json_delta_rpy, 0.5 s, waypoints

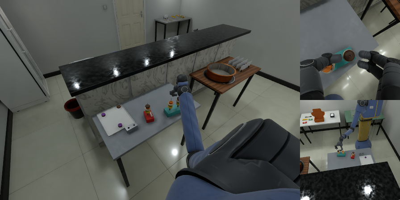R 663 -818 195, 24 -37 -90, -67 -73 12, 41, tips 0 -32 158, 15 31 160, -15 31 160. Base. Head -38 42. Camera 121 -61 956, 58 -46 -67, -62 -78 0

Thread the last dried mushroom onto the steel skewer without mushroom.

{"arm": {"position": {"x": 53.5, "y": 67.4, "z": 8.7}, "rotation": {"roll": -3.2, "pitch": -4.0, "yaw": 4.1}, "thumb": {"thumb_x": 0.0, "thumb_y": 0.1, "thumb_z": 0.0}, "index": {"index_x": 0.0, "index_y": -0.1, "index_z": 0.5}, "middle": {"middle_x": 0.0, "middle_y": 0.1, "middle_z": -0.1}}, "base": {"forward": 0.0, "left": 0.3, "turn_left": 0.0}}
